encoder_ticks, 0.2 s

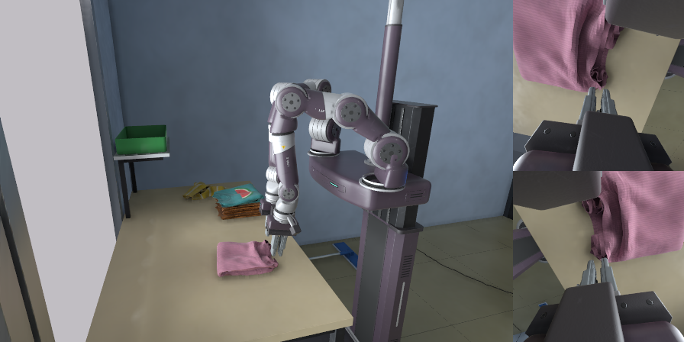R joints -27 27 53 99 0 -8 -57, 329 -52 70, 12 6 -99, 99 -11 12, 12. L joints -22 47 22 119 0 -16 -74, 348 75 69, 14 -6 -99, -98 10 -14, 13. Torso joints 806. Base. Camera 657 942 639, -25 -92 -30, -96 26 0
1741,2358,2654,3178,2054,1961,1396,12,1801,2581,2298,3398,2045,1865,1203,13,806,0,0,2048

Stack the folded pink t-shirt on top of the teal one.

1785,2393,2626,3126,2017,1992,1389,6,1813,2609,2268,3333,2037,1921,1199,7,806,0,0,2048
